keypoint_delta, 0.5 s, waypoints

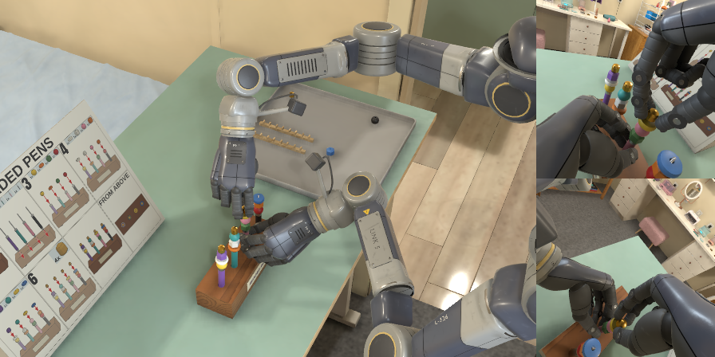R -43 954 905, 0 100 1, -8 1 -100, 8, tips 15 35 125, 24 58 126, 6 58 126, -10 40 66, -21 39 60. L -39 1026 899, -69 58 44, 54 0 84, 6, tips 15 -37 124, 21 -58 125, 4 -58 126, -12 -53 122, -27 -54 109. Base. Camera 1111, 0 70 72, 100 0 0

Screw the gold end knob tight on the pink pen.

R501501502517500481488499514t501507499i499494499m500495499r500500497l501500497 L501500501495499493502499504t502487496i499508497m500504498r500500500l500499500 B500500500
